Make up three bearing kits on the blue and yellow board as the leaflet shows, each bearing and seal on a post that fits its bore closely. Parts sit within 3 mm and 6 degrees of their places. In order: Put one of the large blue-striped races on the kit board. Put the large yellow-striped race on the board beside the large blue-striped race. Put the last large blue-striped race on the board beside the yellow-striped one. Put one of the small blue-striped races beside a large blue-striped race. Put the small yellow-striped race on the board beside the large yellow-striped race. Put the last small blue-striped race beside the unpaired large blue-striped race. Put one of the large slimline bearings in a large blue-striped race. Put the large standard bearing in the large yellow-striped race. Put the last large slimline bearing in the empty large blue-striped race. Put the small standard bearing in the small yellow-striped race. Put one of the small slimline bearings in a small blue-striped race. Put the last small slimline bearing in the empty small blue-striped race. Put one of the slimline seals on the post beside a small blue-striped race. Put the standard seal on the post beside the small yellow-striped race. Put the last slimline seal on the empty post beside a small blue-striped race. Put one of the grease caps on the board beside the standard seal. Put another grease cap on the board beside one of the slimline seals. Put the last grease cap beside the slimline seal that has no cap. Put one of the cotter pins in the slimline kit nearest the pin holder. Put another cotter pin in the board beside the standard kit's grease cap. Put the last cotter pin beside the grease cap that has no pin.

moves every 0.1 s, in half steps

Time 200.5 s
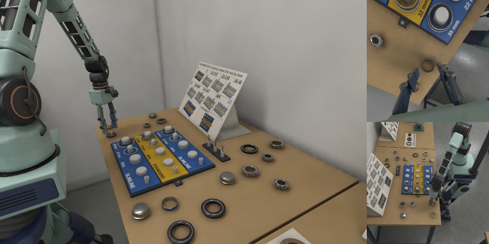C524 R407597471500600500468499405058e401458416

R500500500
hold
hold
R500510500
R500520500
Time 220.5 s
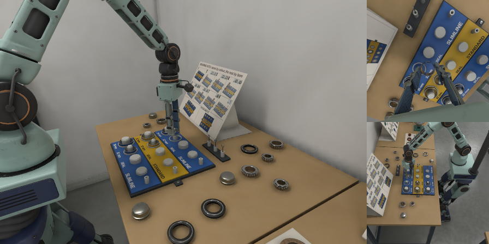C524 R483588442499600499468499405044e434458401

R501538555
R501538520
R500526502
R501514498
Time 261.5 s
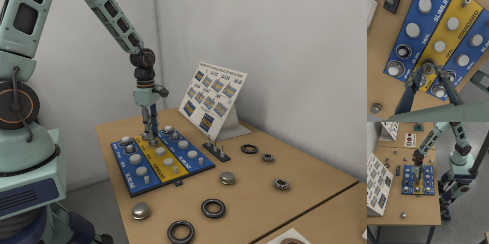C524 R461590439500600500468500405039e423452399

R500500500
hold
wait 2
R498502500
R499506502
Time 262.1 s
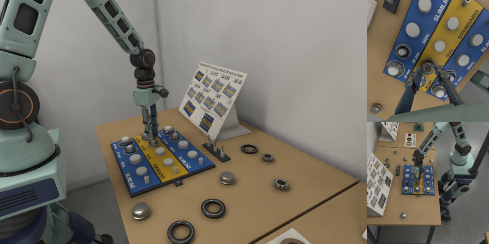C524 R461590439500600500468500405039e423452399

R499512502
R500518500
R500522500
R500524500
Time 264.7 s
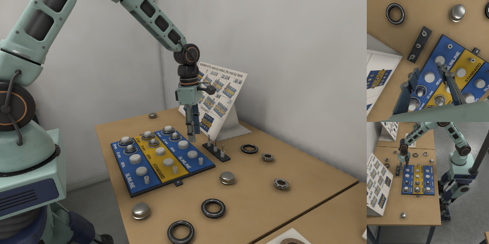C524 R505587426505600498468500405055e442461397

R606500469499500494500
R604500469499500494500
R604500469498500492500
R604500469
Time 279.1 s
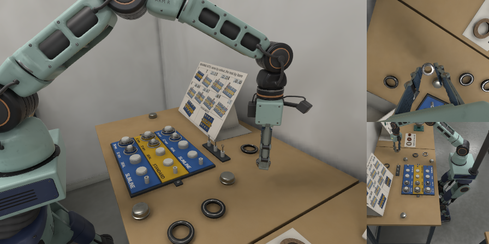C524 R548586380501600500468500405040e468477375

R405494543
R407498543
R405500543
R407498541
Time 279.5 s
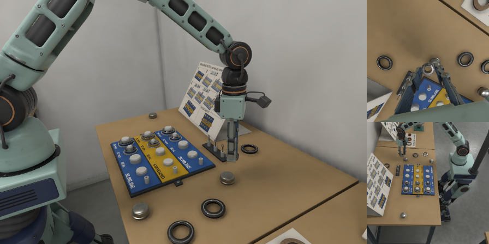C524 R527585389501600500468500405040e455464380

R407498541
R407500543
R407500543
R407498543
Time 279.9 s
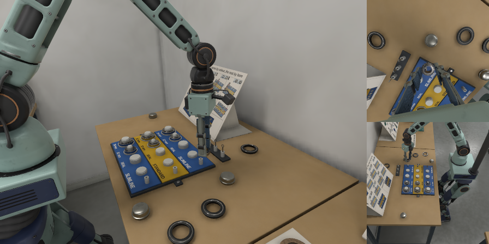C524 R506585398501600500468500405040e443456383

R405498543
R407500543
R405500543
R407500543
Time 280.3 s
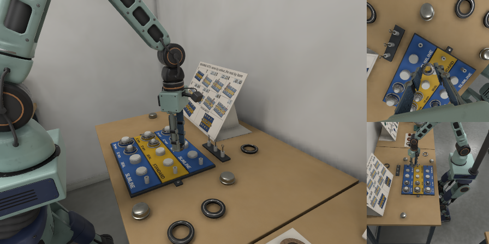C524 R486585408501600500468500405040e431450384

R407500543
R407500543
R407498543
R405500543
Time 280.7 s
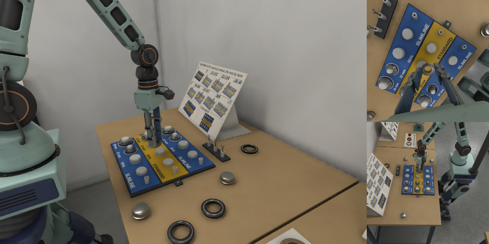C524 R465585417501600499468500405040e421446385

R407500543
R407504541
R413508539
R435514530502500501500
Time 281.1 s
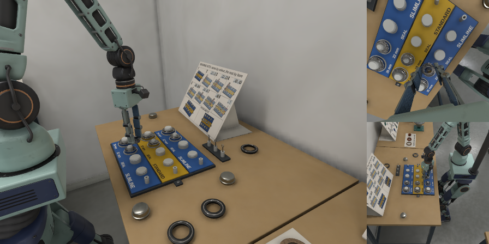C524 R445586426501600499468500405040e413445386

R463518517
R483516508
R495510503
R500506500
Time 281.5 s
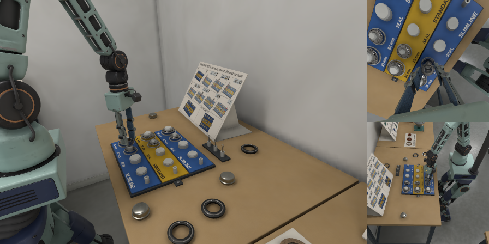C524 R440589429500600500468500405040e413446389

hold
hold
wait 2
R500504498
R501508498
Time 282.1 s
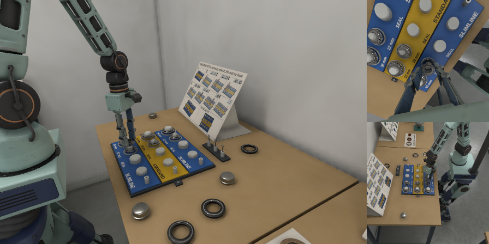C524 R440590428500600500468500405040e413446390

R501512498
R500516500
R500522500
R500524500
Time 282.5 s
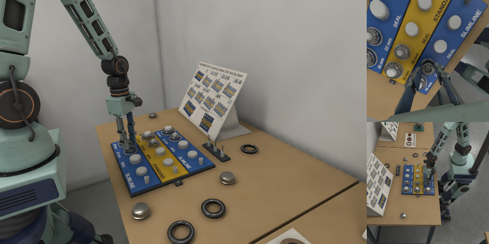C524 R440594428500600500468500405040e415447393

R500520500
R500516500
hold
hold
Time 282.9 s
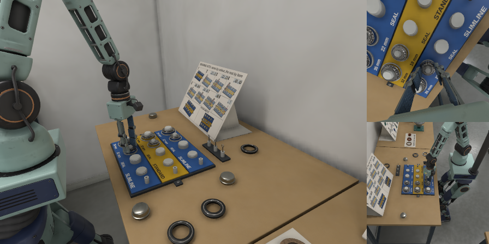C524 R440597428500600500468500405040e417449395

R500502500500500500510
hold
hold
hold
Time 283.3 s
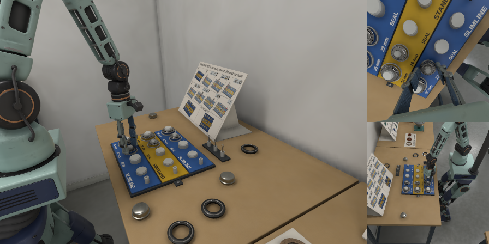C524 R440597428500600500468500405050e417449396

R500496498
R503480495
R507464488
R522460462
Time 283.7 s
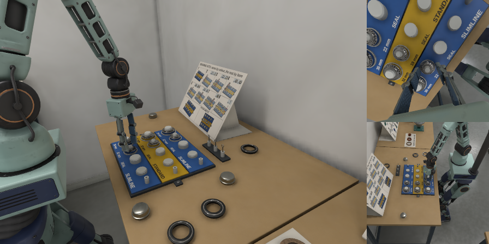C524 R440593427500600500468500405050e415447392

R537466432500500500527
R546478415
R549490410
R549498410
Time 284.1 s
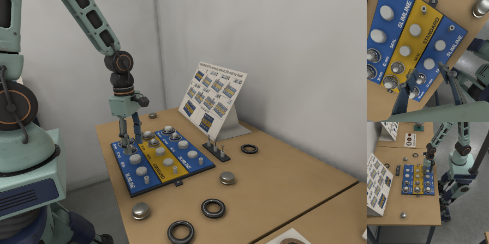C524 R450588410500600501468501405070e414443380

R551500410
R550500408
R551500410
R551500410
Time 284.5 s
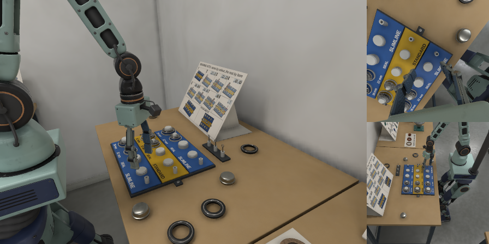C524 R461588390500600501468501405077e418443373

R552500407
R552500407
R550502408
R549502410
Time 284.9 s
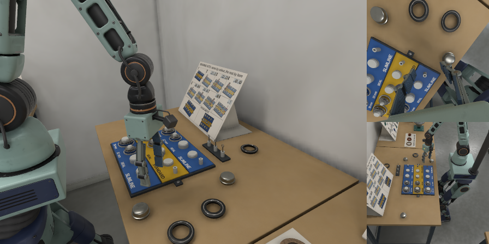C524 R472588370500600501468501405077e424444368

R550500408
R550502408
R550506408
R549516410
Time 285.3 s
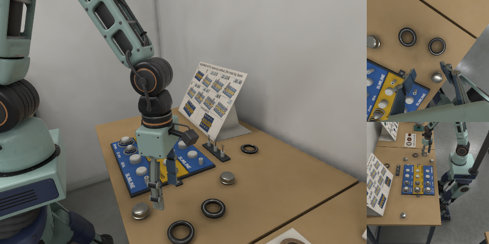C524 R483588350500600501468501405077e433447362

R544526418
R530534446
R514534474
R506524492
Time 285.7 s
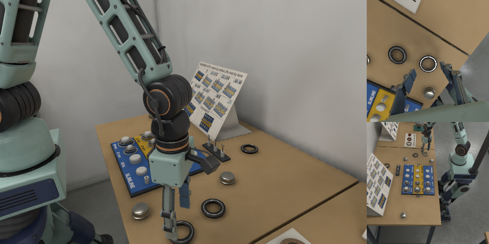C524 R489595337500600501468501405077e444453357

R502514500498500499500
hold
R498502500
hold
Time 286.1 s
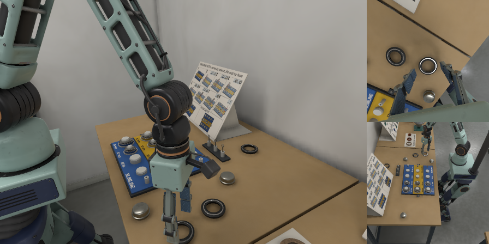C524 R490597337500600500468500405077e445454357

hold
hold
R500512500
R500522500
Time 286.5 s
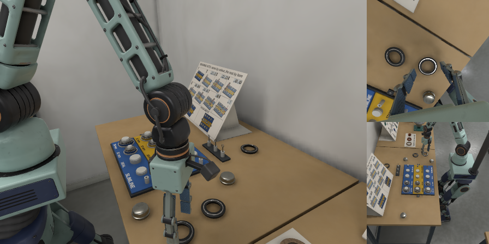C524 R490599337500600500468500405077e446454357

R500528500
R500526500
R500518500
R502508500
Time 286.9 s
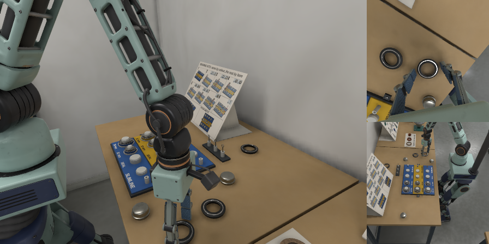C524 R490603337500600500468500405077e450457356

hold
hold
R500500500500500500482
hold
hold
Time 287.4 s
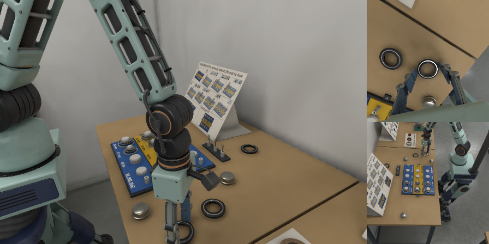C524 R490603337500600500468500405064e450457355

hold
hold
hold
R498480500
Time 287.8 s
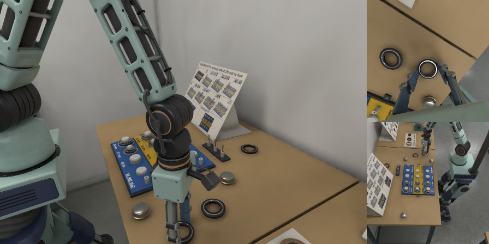C524 R490603337500600500468500405059e450457355

R497458505
R487438524
R476432545
R464446564
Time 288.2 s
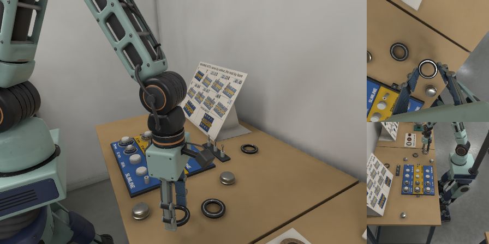C524 R487591342501600500468500405059e439450360

R457466578
R452486585
R451496588
R453498587
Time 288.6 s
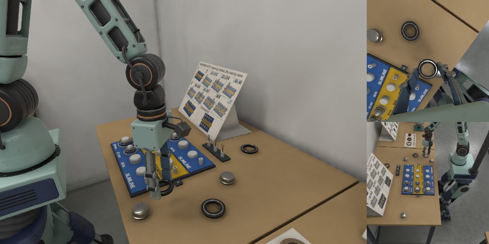C524 R477587360501600500468500405059e426445366

R452500585
R451500588
R453500589
R451500590
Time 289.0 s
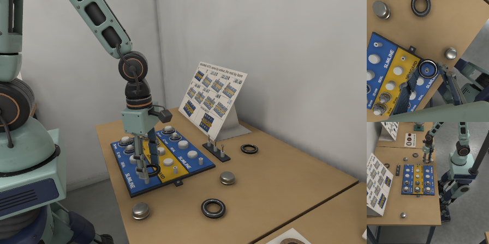C524 R466587379501600499468499405059e419443371

R451500588
R451500588
R451502588
R452510585
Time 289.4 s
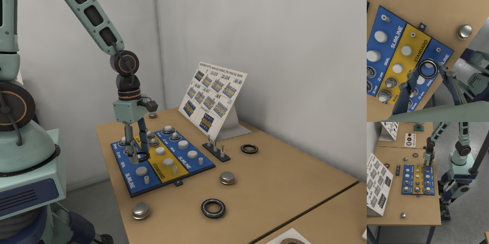C524 R456587398501600499468499405059e415443376

R456516582
R470522556
R485526530
R495522512
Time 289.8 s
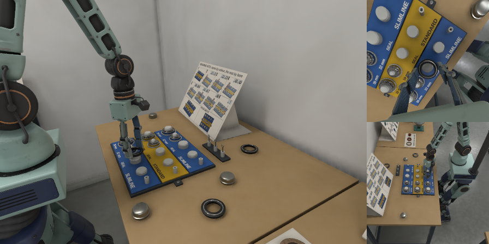C524 R449592411500600499468499405059e416445384

R499512504
R500506500
hold
hold
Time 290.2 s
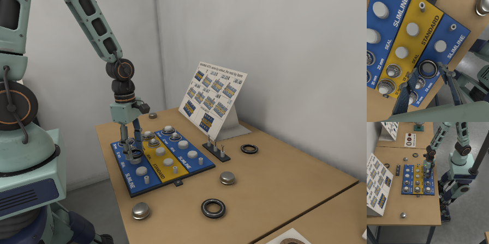C524 R448593412500600500468500405059e418446385

hold
hold
R498504499
R498508499
R498512499
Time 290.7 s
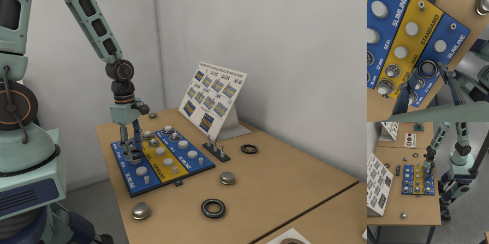C524 R448594411500600500468500405059e419446386

R500516498
R500520500
R500520500
R500514500
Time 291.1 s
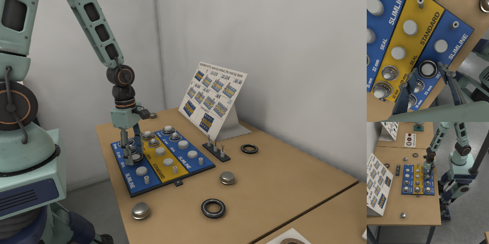C524 R448598411500600500468500405060e422448389

R500510500
hold
hold
hold
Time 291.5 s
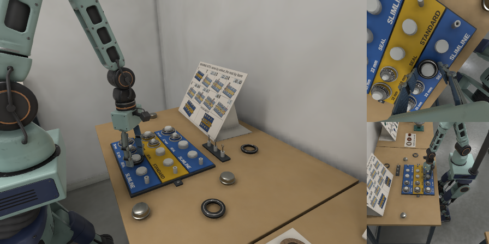C524 R448600411500600500468500405062e423448390

R500500500500500500511
hold
hold
hold
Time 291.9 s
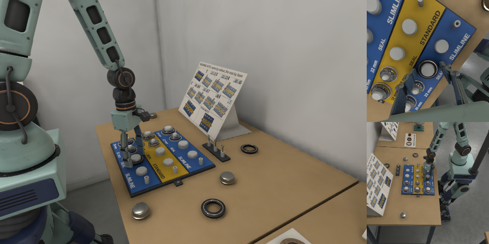C524 R448600411500600500468500405073e423448390

R500496500
R501476498
R508456492
R532450470
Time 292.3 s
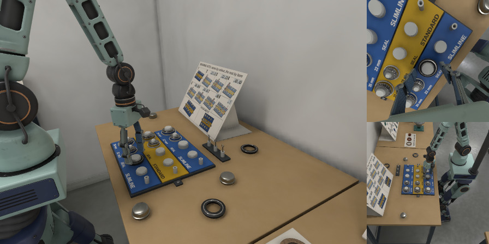C524 R449595411500600500468500405073e419446385

R559456447500500500505
R575472433
R577488428
R579496428
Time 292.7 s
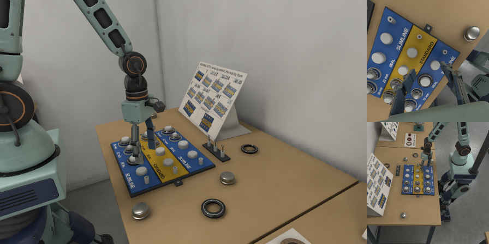C524 R461588399500600501468501405078e421444377

R581500425
R581500425
R579500428
R579500428
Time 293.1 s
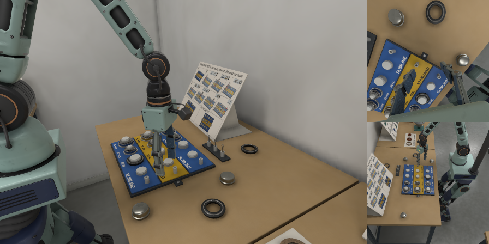C524 R481588381500600501468501405078e430447373

R581500425
R581502425
R579506428
R577514428
